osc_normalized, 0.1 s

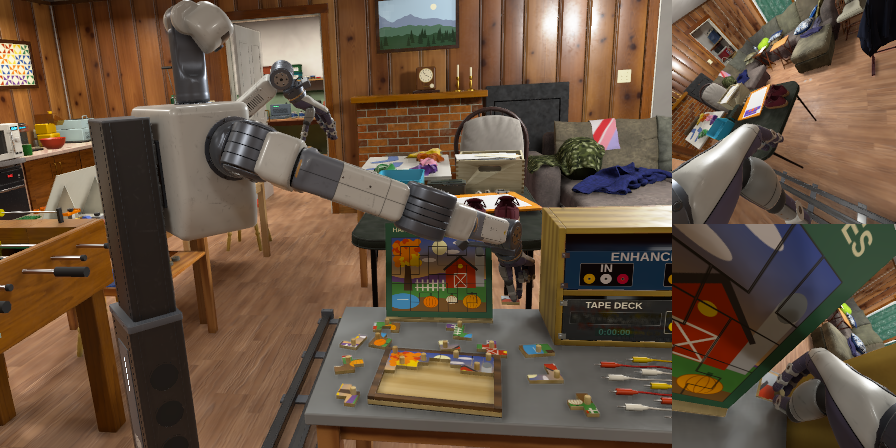R 703 -335 66, 9 -10 -99, 88 47 3, 3, tips 15 38 125, 24 54 126, 6 57 126, -10 41 60, -21 40 54. L 551 296 446, 0 0 -100, -100 0 0, 96, tips 15 12 123, 21 -106 124, 4 -106 125, -13 -107 122, -28 -104 102. Base. Camera -388 -1172 611, 54 80 -25, 82 -57 -6

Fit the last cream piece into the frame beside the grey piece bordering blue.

[-0.083, -0.041, 0.002, 0.007, 0.001, -0.102, 1.00, 0.000, 0.000, 0.000, 0.000, 0.000, 0.000, 0.000, 0.000, 0.000, 0.001, 0.005, -0.009, 0.000, 0.000, 0.000, 0.000, 0.000, 0.000, 0.000, 0.000, 0.000, -1.00, 0.000, 0.000, 0.000, 0.000, 0.000, 0.000, 0.000, 0.000, 0.000, 0.000, 0.000, 0.000, 0.000, 0.000, 0.000, 0.000, 0.000, 0.000]
